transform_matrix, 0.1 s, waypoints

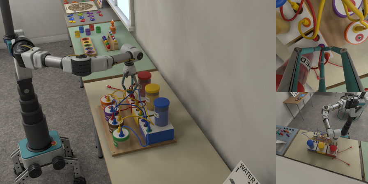R 610 -359 134, 1 1 -100, -37 93 0, 5, tips 0 -10 198, 5 4 197, -9 6 198. Base. Camera -44 -1941 1224, 34 77 -54, 90 -42 -3
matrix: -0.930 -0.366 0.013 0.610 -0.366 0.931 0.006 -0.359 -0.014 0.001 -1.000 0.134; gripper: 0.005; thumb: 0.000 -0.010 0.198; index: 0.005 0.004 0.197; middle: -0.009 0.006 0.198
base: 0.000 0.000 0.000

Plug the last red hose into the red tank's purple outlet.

matrix: -0.931 -0.366 0.002 0.607 -0.366 0.931 0.003 -0.362 -0.003 0.002 -1.000 0.116; gripper: 0.000; thumb: 0.000 -0.006 0.197; index: 0.002 0.001 0.196; middle: -0.002 0.001 0.196
